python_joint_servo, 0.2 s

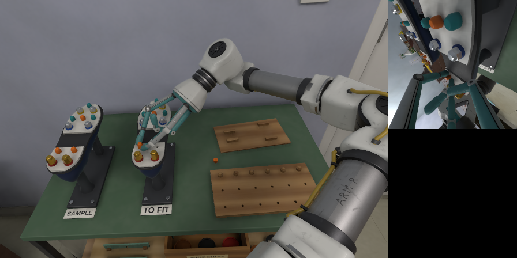R joints 133 51 -116 98 -18 77 -32, 503 -36 165, -46 71 -53, -59 -69 -41, 36, tips 0 -17 203, -38 -22 122, -11 4 200. Torso joints 123. Base. Camera 87 -177 590, 74 3 -67, -2 -100 -6
arm.servo_j([2.318, 0.891, -2.033, 1.707, -0.310, 1.344, -0.563])
arm.gripper.move(0.036)
arm.move_thumb(0.000, -0.017, 0.203)
arm.move_index(-0.038, -0.022, 0.122)
arm.move_middle(-0.011, 0.004, 0.200)
torso.move(0.123)
base.move(0.000, 0.000, 0.000)

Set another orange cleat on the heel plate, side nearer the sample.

arm.servo_j([2.318, 0.891, -2.033, 1.708, -0.311, 1.343, -0.563])
arm.gripper.move(0.032)
arm.move_thumb(0.000, -0.015, 0.202)
arm.move_middle(-0.005, 0.005, 0.199)
